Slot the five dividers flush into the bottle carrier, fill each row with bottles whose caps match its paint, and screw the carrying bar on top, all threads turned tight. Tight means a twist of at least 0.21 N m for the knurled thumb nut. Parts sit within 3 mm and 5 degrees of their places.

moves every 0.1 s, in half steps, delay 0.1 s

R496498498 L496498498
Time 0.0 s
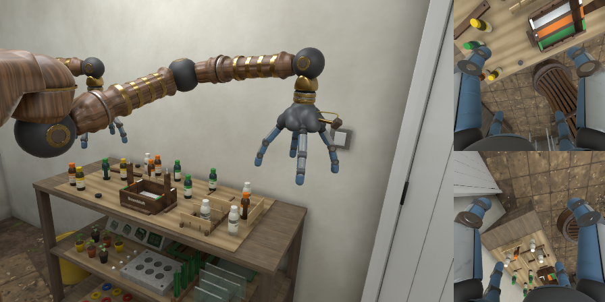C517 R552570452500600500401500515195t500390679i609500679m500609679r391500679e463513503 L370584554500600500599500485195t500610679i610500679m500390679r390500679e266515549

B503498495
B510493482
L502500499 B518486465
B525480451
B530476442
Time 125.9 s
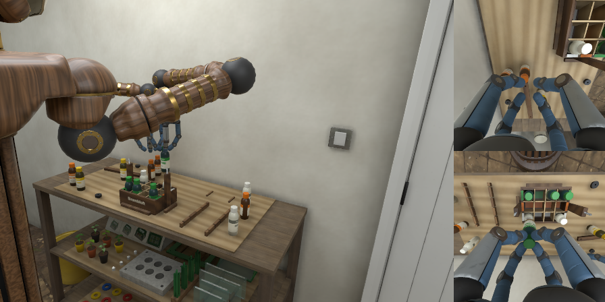C517 R436592553501600501471500596019t500481678i519500677m500520678r480500677e507510477 L409613614499600499529499404032t500525678i525500679m500474678r474500679e307535589

R426494447e496534526 L500532511
R439502457
R458514468
R476526480
R490526491
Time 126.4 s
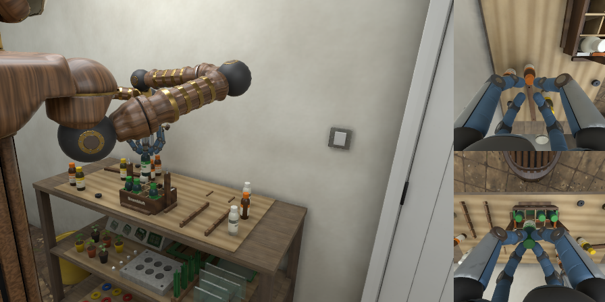C517 R420594542501600500471500596020t500481678i519500677m500520678r480500677e505512482 L409618617499600500529500404032t500525678i525500679m500474678r474500679e308539590

R496512495
L501498497499500498500
L498498496
hold
R501506497 L499512498t500503500i502500500m500498500r498500500
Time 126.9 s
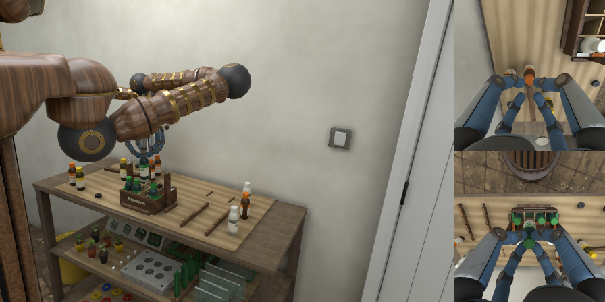C517 R419596541500600500471500596020t500481678i519500677m500520678r480500677e504514484 L409618617500600500529500404032t500525678i525500679m500474678r474500679e308539590

R502518499498500501500 L501534497
R502532499 L501546497
R500544500e500524511 L499540498
R499550498e499526512 L499528498
R498550496e500530511 L498522496
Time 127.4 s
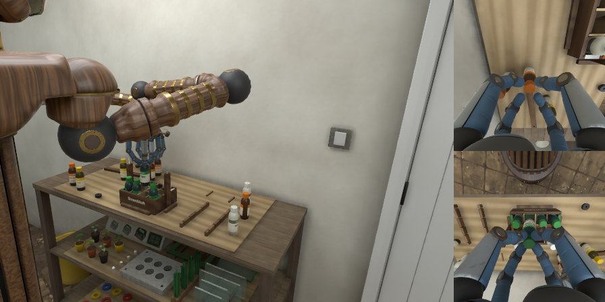C517 R419605542500600499471501596020t500481678i519500677m500520678r480500677e505518485 L409628617500600500529500404036t500528678i527500679m500472678r473500679e308544590

R498544496 L498516496
R499534498 L501506497
R501530497
R501534497
R499542498e498528510
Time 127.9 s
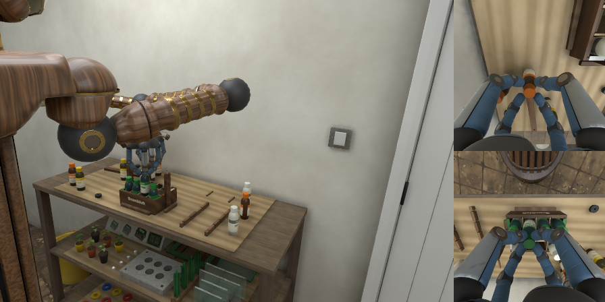C517 R419616541500600499471501596020t500481678i519500677m499520678r480500677e505525487 L409631617500600500529500404037t500528678i527500679m500472678r473500679e308546590

R498548496e496526511
R501542497
R501532497
R498518496
R498506496
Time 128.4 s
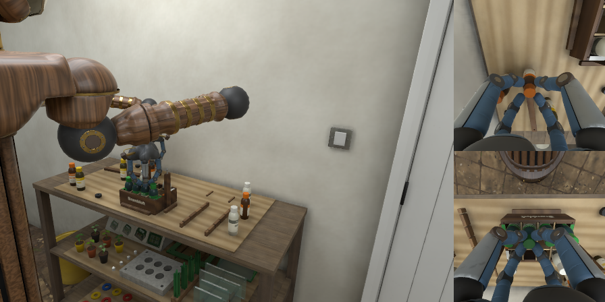C517 R419628541500600499471501596020t500481678i519500677m499520678r480500677e505532489 L409631617500600500529500404037t500528678i527500679m500472678r473500679e308546590

hold
hold
Rt500506497i492500496m499491496r509500496 Lt500496500i495500500m500505500r506500500
Rt500499500i499500500m500499500r501500500 Lt500490500i489500500m500510500r511500500
Ri501500500m500501500r499500500 Lt500489501i488500500m500511500r512500500
Rt500499500i501500500m500501500r499500500 Lt500493501i495500500m500505500r506500500
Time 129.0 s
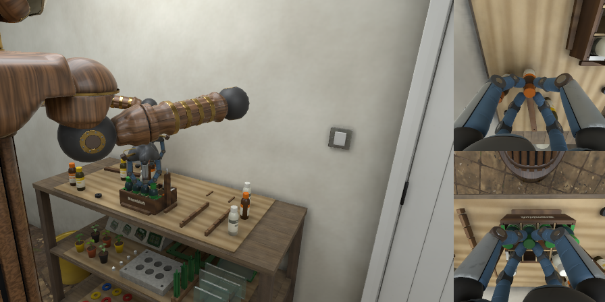C517 R419629541500600499471501596021t500480678i520500678m500520678r479500678e505532489 L409631617500600500529500404028t500524678i523500679m500476679r477500679e308546590

Rt500499499i502500499m500502499r498500499 Lt500499499i495500497m500504498r506500497
Rt500498499 Lt500494494i487501492m500512492r514500491
Rm500502500r498500500 Lt500488492i480501488m500520488r521500487
Rt500499500i501500500m500501500r499500500 Lt500487492i478500487m500520488r522500486
R499488498r501500500 L498488496
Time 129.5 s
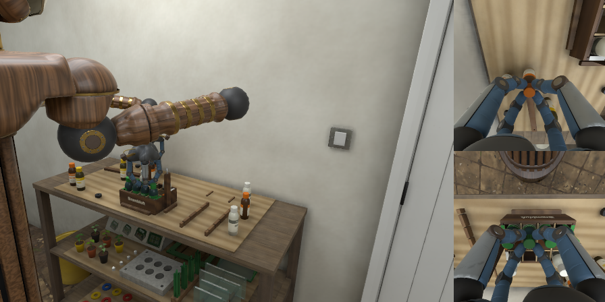C517 R419629541500600499471501596026t500477677i522500677m500523678r477500677e505533489 L409631617500600500529500404020t500520678i520500679m500480678r480500679e308546590

R499470498t500499501i502500501m500501501r500500501 L498470496r521499487
R503452497t500498501i502500501m500502501r499500501 L500448496500504500500
R506438493t500498501i502500501r498500501e501466488 L500426491501506502500r521499488
R515432489i502500501e507458477 L501412478500508500500
R531428482e521460458 L503406462500510500500
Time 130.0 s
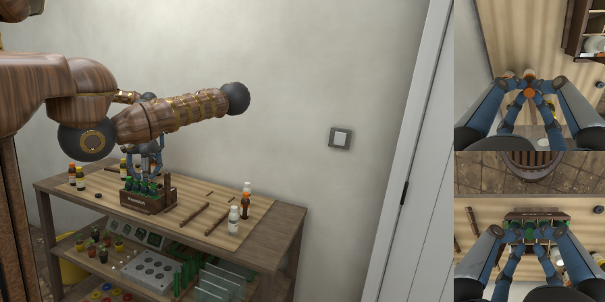C517 R420619541500600499471501596030t500475678i524500678m500525679r476500678e506527487 L409621616500600500527500404019t500519678i519500679m500480678r480500679e308540590

R551438473e530470443 L505412443500510500500
R572458464r499500500e538482428 L507422427500510500500
R583480459e544496417 L510440413499510503500
R587498455e546506410 L512456403499510503500
R590506456e541510410 L511470397498510501500
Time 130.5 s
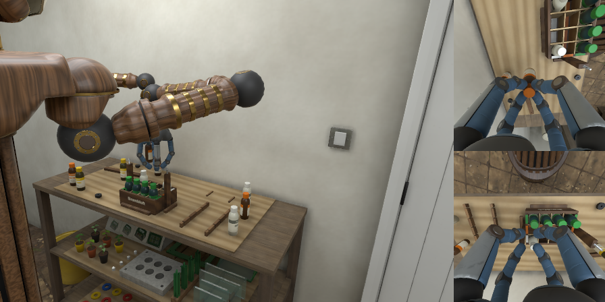C517 R435605534500600499471500596031t500475679i525500679m500525679r475500679e515519468 L410599599500600501517501402019t500519678i519500679m500480678r480500679e306527588

R588506457e535510410 L510476393498508501500
R587506455e530508408 L508482394498508501500
R587508455e524510411 L508484394497508499500
R586508458e521510410 L507486403497508499500
R585506456e514510413 L508494418498508501500
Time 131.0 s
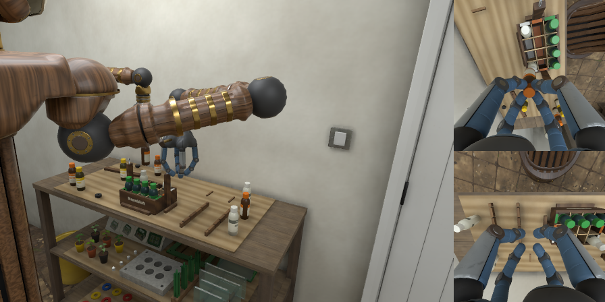C517 R461607521499600499471500596031t500475679i525500679m500525679r474500679e525521441 L413592570500600501509501400019t500519678i519500679m500480678r480500679e310521587

R585506456e510510415 L505510441498506501500
R586508458501500497500e505508417 L502526464498504501500
R586508458e501506419 L497528484498504501500
R584506458 L496514495i479501488m501519490
R584504458
